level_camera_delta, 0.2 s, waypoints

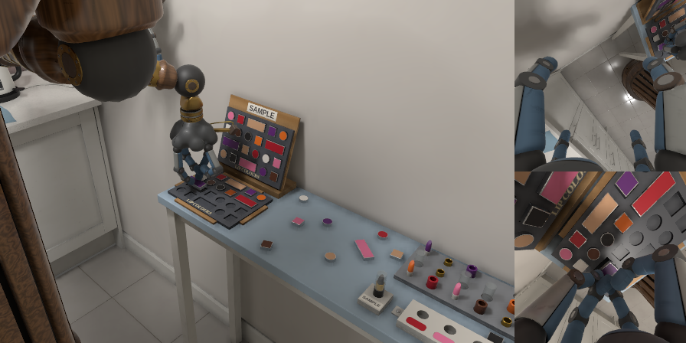R -172 663 1079, 0 100 1, -68 1 -73, 7, tips 0 -5 178, 34 0 132, 0 21 180, 17 0 149. L -385 381 1322, 0 100 0, 89 0 -46, 195, tips 0 110 179, 110 0 179, 0 -110 179, -110 0 179. Base. Camera 709, 0 52 86, 100 0 0

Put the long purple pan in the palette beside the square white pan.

R498503502500499500493t500505497i500500500m500492496r500500500 L500500500500500500500 B500500500
